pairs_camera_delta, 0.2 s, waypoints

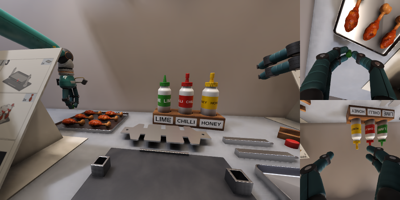R 288 -62 203, -2 13 99, -100 -1 -1, 81, tips 0 -50 145, 12 49 147, -12 49 147. L -398 27 508, 1 98 19, 25 19 -95, 7, tips 0 12 145, 12 -12 146, -12 -12 146. Base. Head 37 11. Camera 188, 0 -98 -19

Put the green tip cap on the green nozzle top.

R: position x=+0 y=+0 z=+0 rotation rx=-0.1 ry=+0.1 rz=+0.0 grip=+1 thumb thumb_x=+0 thumb_y=-1 thumb_z=+0 index index_x=+0 index_y=+0 index_z=+0 middle middle_x=+0 middle_y=+0 middle_z=+0 | L: position x=+52 y=-32 z=-12 rotation rx=+0.0 ry=-2.5 rz=-0.5 grip=-4 thumb thumb_x=+0 thumb_y=-2 thumb_z=-1 index index_x=+0 index_y=+2 index_z=-1 middle middle_x=+0 middle_y=+0 middle_z=+0
